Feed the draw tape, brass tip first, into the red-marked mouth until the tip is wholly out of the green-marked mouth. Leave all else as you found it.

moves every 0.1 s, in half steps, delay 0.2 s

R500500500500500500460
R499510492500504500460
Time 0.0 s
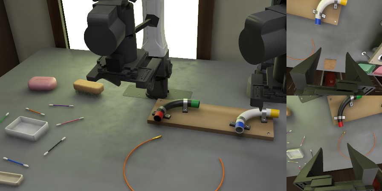C531 R490587411501600499596499471075 L561589386498600501595502470075

R500524478497512499460
R498550460496522500480
R498576438491530499500
R496598428489534500500
R496614426485536500500
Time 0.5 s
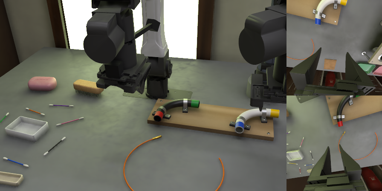C531 R490593409501600501594499466030 L561589386498600501595502470075

R495606435483536501500
R497586445481534501500
R496558454481530501500
R498534464
R498518473
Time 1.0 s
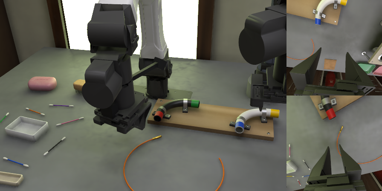C531 R490611401501600496585497448030 L561589386498600501595502470075

hold
hold
R501504493
R502504495499502498492
R500512496497502499500
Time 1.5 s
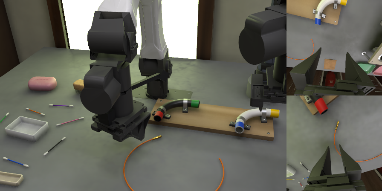C531 R489613398500600492583496445029 L561589386498600501595502470075

R500526494
R499536492496502500500
R497538488
R498536486494502500500
R498532486
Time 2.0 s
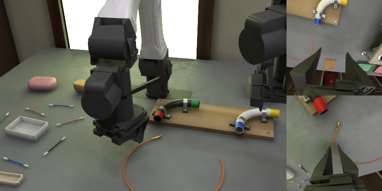C531 R489617399500600493583496445022 L561589386498600501595502470075

R499526487494502500500
hold
R500510489496502500478
hold
hold
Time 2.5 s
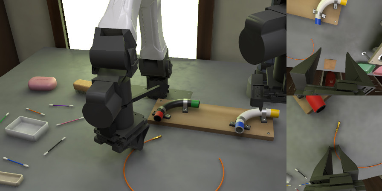C531 R489620399500600492583496445012 L561589386498600501595502470075

hold
hold
R501496491
R500478489
R501462491
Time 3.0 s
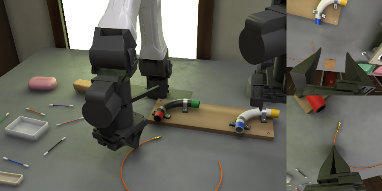C531 R489620399500600492583496445000 L561589386498600501595502470075

R501450493
R503456503499502498500
R506472508
hold
hold
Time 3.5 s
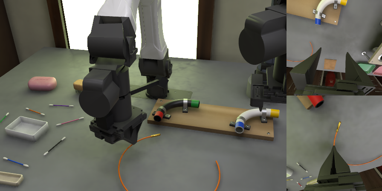C531 R488614396499599489583495445000 L561589386498600501595502470075

hold
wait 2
R504496500499500498500
R504494500500488500500
R507494501500476500500
R509494505499462503500
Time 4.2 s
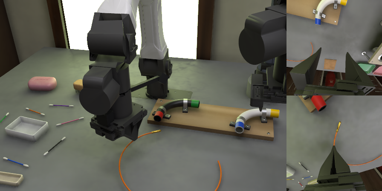C531 R489613397499600490583495445000 L561589386498600501595502470075

R510494509500452504500
R510496513500444504500
R506500515502442504500
R502500514502444504500
R500500511502450504500
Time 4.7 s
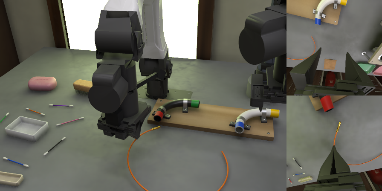C531 R491612398500599490594497466000 L561589386498600501595502470075

R499500509502462504500
R499500507501474502500
hold
hold
hold
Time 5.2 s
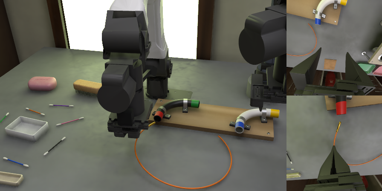C531 R491613399500600490599499487000 L561589386498600501595502470075

hold
R501498502
R503498503
R508498508500500500500
R512498514
R512500519
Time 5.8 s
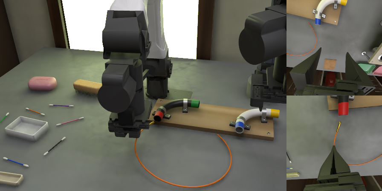C531 R491613400500600490599499489000 L561589386498600501595502470075

R516500528499508498500
R520502539499522498500
R528504551500534496500
R537506558500544494500
R537508554500546494500
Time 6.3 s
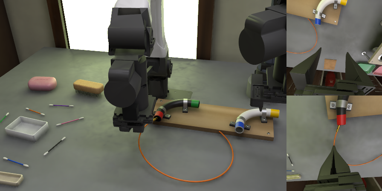C531 R494613406500600490599498484000 L561589386498600501595502470075

R534506540500540494500
R525504529500530496534
R516502517
hold
hold
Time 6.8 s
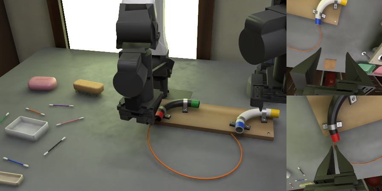C531 R499614413501599489593495465032 L561589386498600501595502470075

hold
hold
R492506471501486502500
R482514436502470504500
R480520400500454504500
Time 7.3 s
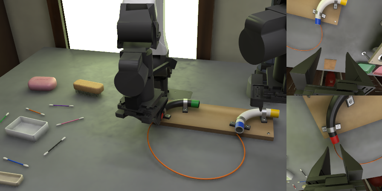C531 R499614413501600490593495463034 L561589386498600501595502470075

R484522381496444506488
R490518396494438507500
R497512424496440506500
R497504456498452505500
hold
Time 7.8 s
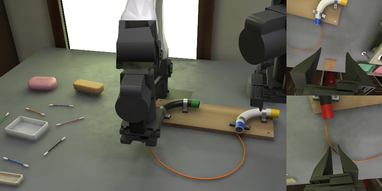C531 R498617395502600490599497490022 L561589386498600501595502470075

R495500493
R496500500501490502478
hold
R496500502501496502500
hold
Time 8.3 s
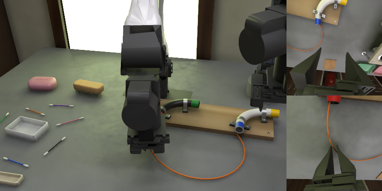C531 R498617393502599490600498503001 L561589386498600501595502470075

R499500507501500502500
R502498532501506502500
R507496564500514500500
R514494596499522498500
R522494610501528497500
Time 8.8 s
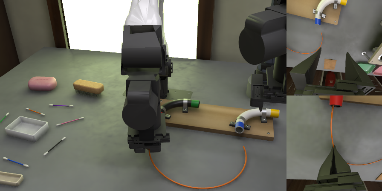C531 R498617396501600490600499503001 L561589386498600501595502470075

R522496595501532497500
R517498567501532497533
R511500537
R505500517499518498500
hold
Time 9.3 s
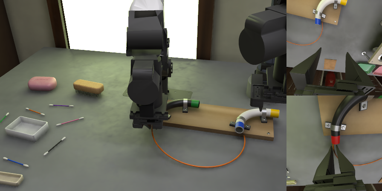C531 R501616413501600490599497488033 L561589386498600501595502470075

hold
hold
hold
R493502479501486502500
R486502456500470504500
R487502427500454504500
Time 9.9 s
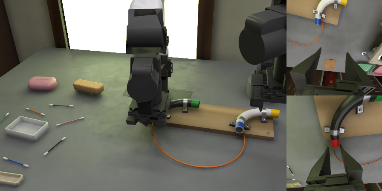C531 R501616414501600490599497485033 L561589386498600501595502470075

R494504412498444505500
R505504407498438505500
R515504416498436505489
R516502435496436506500
R512502456499440507500
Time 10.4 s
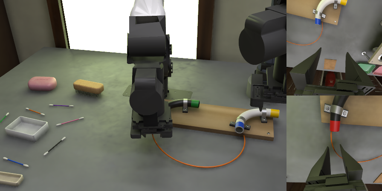C531 R502617398502600491599499514023 L561589386498600501595502470075

R505500476498454505500
R499500487500470504500
hold
R495500498501490502477
hold
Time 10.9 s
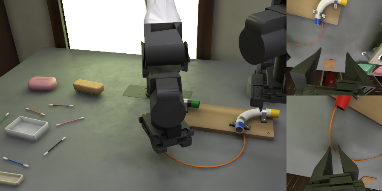C531 R504617393503599490593501537022 L561589386498600501595502470075

R497500499501496502500
R497500499
R497500503501502502500
R491500521501514502500
R485498543502530499500
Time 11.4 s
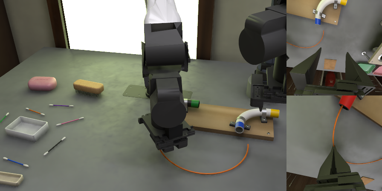C531 R504617393503599490592501540000 L561589386498600501595502470075

R483496570501544497500
R485494584501554497500
R495496587500558496500
R500498580500562496500
R505498560500562496500
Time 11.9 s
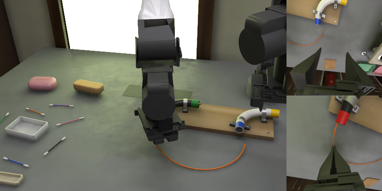C531 R501616403502600491597500523000 L561589386498600501595502470075

R508500540500560496534
R507500523500546496500
hold
R505500507501518497500
hold
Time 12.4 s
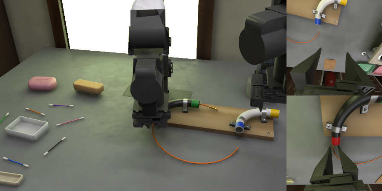C531 R501616413501599490600498491034 L561589386498600501595502470075

hold
hold
R500474500502504499518
R498446494
R496412484
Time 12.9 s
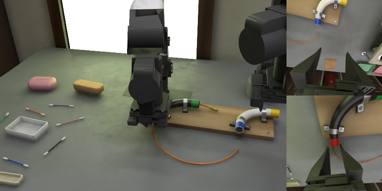C531 R501616413501599490599497487035 L561589386498600501595502470075

R493394483
R494398490
R494416500
R496448512
hold
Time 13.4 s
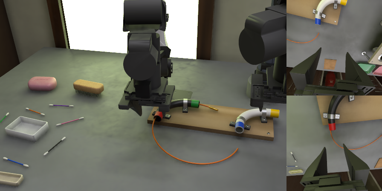C531 R500598405501599485599497485052 L561589386498600501595502470075

R501490519510498498500
hold
hold
hold
hold
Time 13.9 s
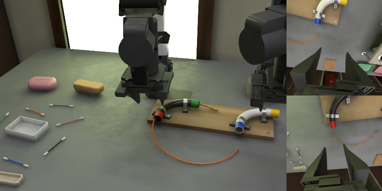C531 R499595407501599489599497485052 L561589386498600501595502470075

hold
hold
hold
hold
hold
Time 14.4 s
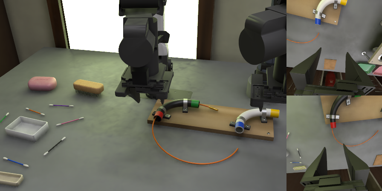C531 R499595407501599490599497485052 L561589386498600501595502470075

hold
hold
hold
hold
hold
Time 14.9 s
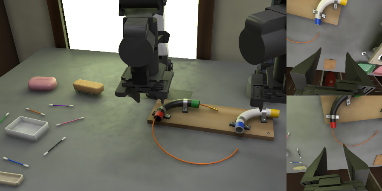C531 R499595407501599490599497485052 L561589386498600501595502470075

done
